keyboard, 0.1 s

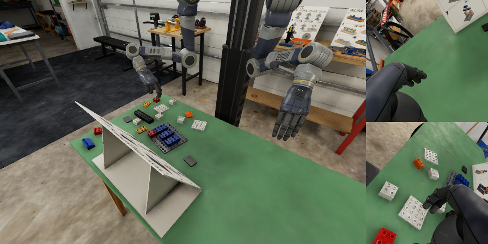R -172 483 841, 0 100 0, 72 0 -70, 59, tips 15 9 124, 24 84 125, 6 84 125, -10 40 66, -21 39 60. L 332 398 461, 0 100 0, 56 0 83, 96, tips 15 12 123, 21 -106 124, 4 -106 125, -13 -107 122, -28 -104 102. Base. Camera 563, -1 63 77, 100 2 0

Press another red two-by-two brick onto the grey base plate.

R> a1 w4 x1
